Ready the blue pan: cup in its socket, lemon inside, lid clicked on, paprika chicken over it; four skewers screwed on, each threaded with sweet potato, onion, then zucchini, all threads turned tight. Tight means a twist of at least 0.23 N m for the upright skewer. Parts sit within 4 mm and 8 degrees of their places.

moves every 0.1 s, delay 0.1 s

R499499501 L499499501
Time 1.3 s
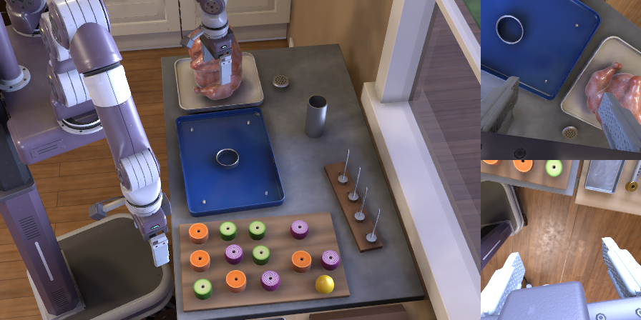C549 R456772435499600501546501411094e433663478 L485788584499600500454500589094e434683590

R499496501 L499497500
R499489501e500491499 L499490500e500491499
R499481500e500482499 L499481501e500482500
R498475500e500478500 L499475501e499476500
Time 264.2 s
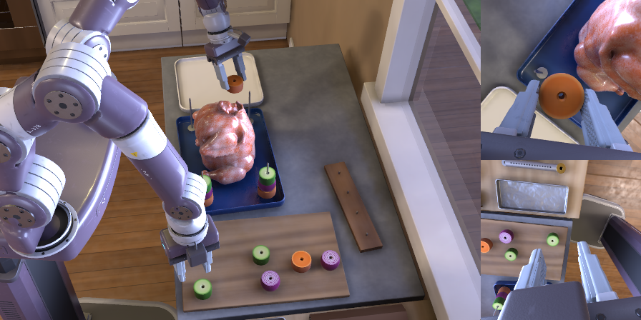C549 R478764414500600500408500462040e443646418 L497801586523593470421500438049e461688575

L520500502
L524503502501500501500
L522506502
L513509500
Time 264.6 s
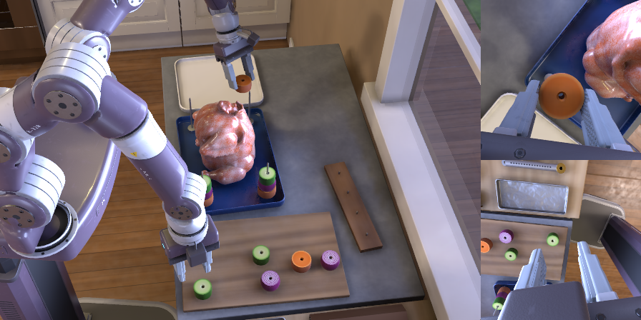C549 R478764414500600500408500462040e443646418 L505803587522593470421499438049e466693573

L503512499
L499515499
L498519500
L499526500
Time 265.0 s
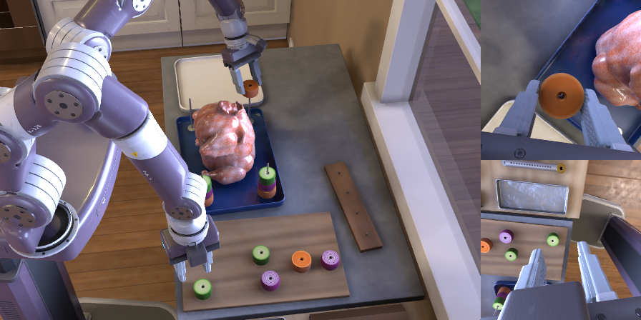C549 R478764414500600500408500462040e443646418 L508809587522593471421499438049e468700574

L499533500
L499536499
L499535499
L499531499
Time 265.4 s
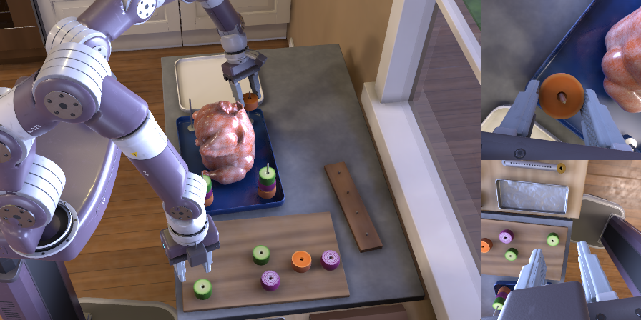C549 R479764414500600500408500462040e443646418 L508824587522593470421499438049e468714575

L498527499
L498521499
Re499500500 L499514500e500514501
L499507499
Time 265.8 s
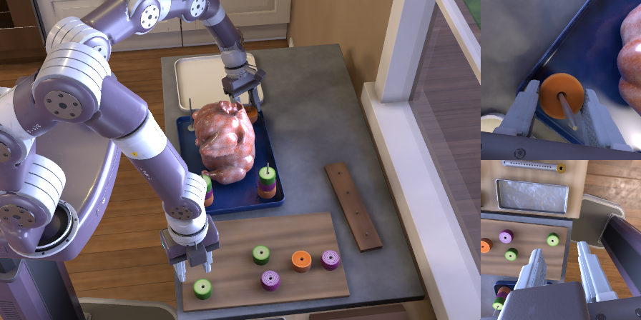C549 R478764414500600500408500462040e443646418 L507835587522593471421499438049e468724575

L499501499
hold
hold
L499498499500500500510
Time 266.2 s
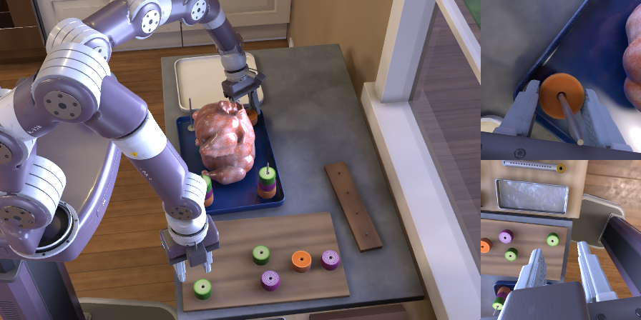C549 R478764414500600500408500462040e443646418 L507836587523593471421500438049e468725575

hold
hold
hold
L499497499
L499484499
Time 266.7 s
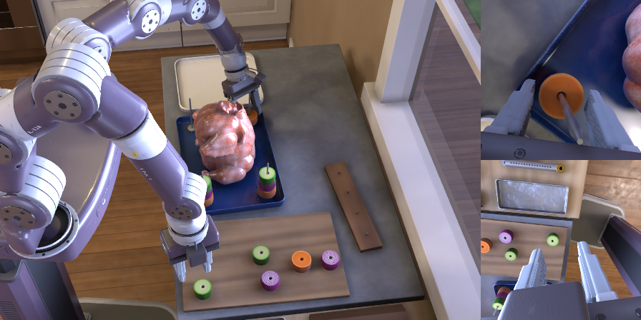C549 R478764414500600500408500462040e443646418 L507836587522593471421499438059e468724575

L501471498500500499500
L508464490500501499500
L517464480500503500500
L526470467500504500500
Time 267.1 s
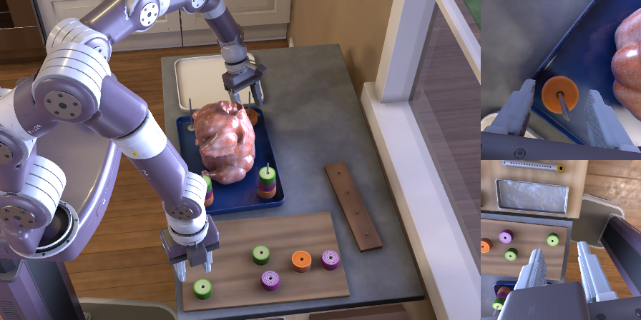C549 R478764414500600500408500462040e443646418 L510824584523593471421501439059e471711573

L533477457500505500500
L534483451500506500500
L533486448499507500500
L530489446499508500500
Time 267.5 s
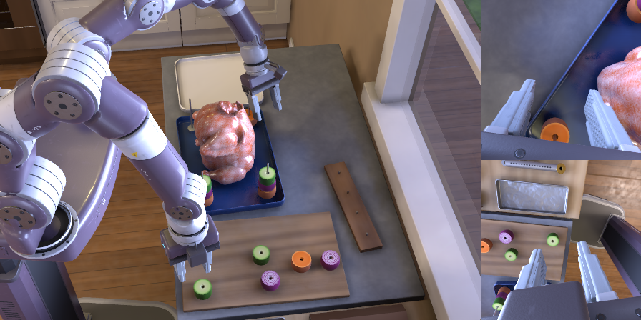C549 R479764414500600500408500462040e443646418 L524815566520593470416501445059e481703560

L527491444499508500500
L525492443499508499500
L522494441499508499500
L519496439500508499500
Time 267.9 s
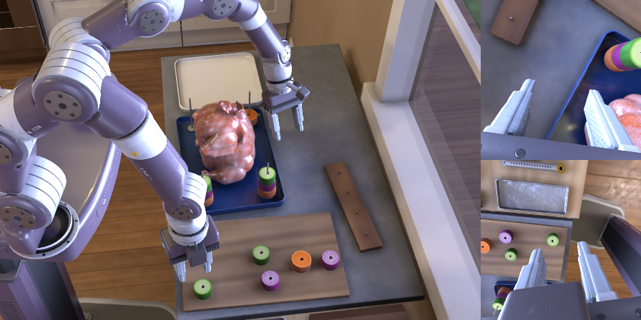C549 R478764414500600500408500462040e443646418 L536812543517593467410500456059e489702545

L515498438500508499500
L511499438499508500500
L507501438499509500500
L503503438499509499500
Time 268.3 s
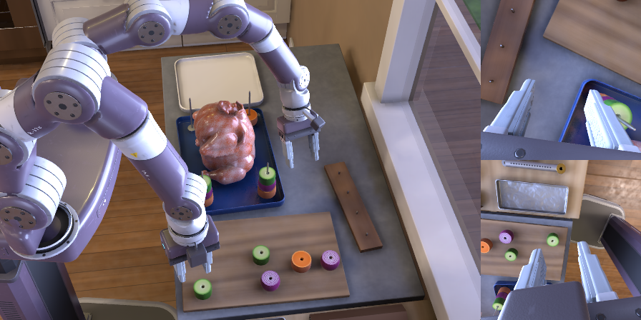C549 R478764414500600500408500462040e443646418 L542812517512593465406500467059e494702528

L498505437499508499500
L492507438499508500500
L488509440500508500500
L482512442500508500500
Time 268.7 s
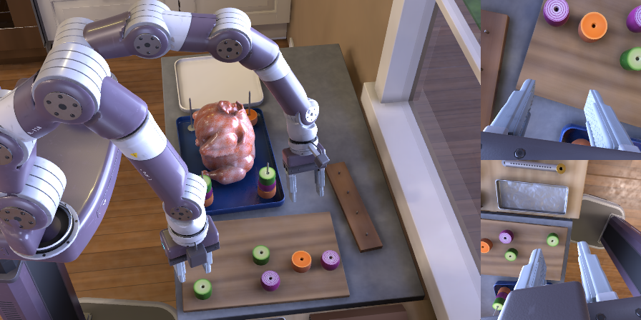C549 R478764414500600500408500462040e443646418 L540815490508593464402500479059e495705511

L478514444499507499500
L473517446499506499500
L470518449499506500500
L469519455499506500500
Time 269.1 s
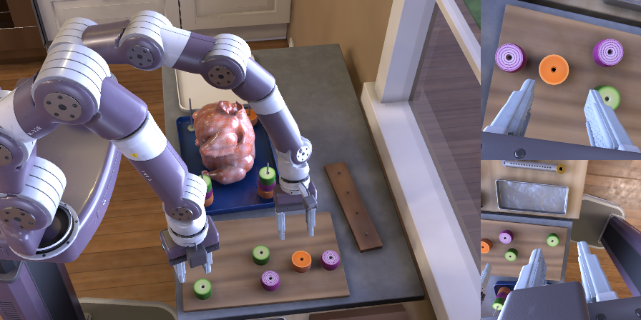C549 R478764414500600500408500462040e443646418 L531821467505593464401500489059e492709495

L471518462499505500500
L477514473
L484509483499502500500
L492505492
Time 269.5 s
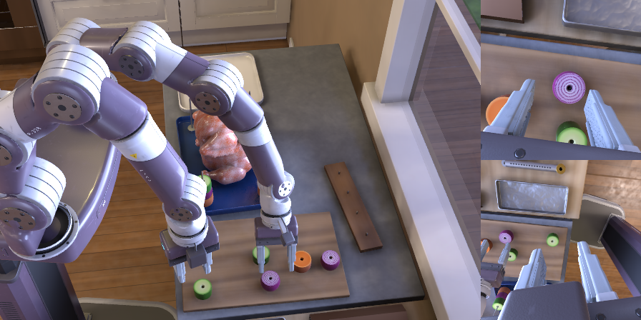C549 R478764413500600500408500462040e443646418 L520828452502593463400500494059e488714486

hold
hold
L499499501
L499500501
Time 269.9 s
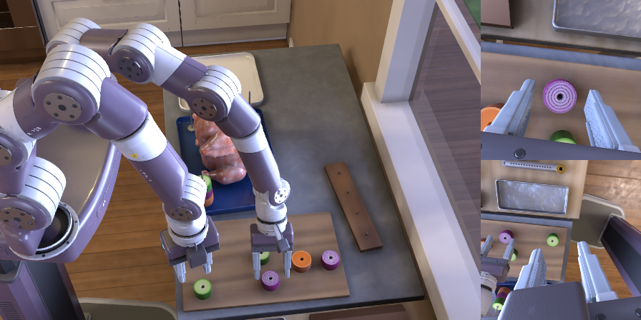C549 R478764414500600500408500462040e443646418 L519829451502593462400500495059e488714486

L498507503
L497514505
L498516504
L499514502
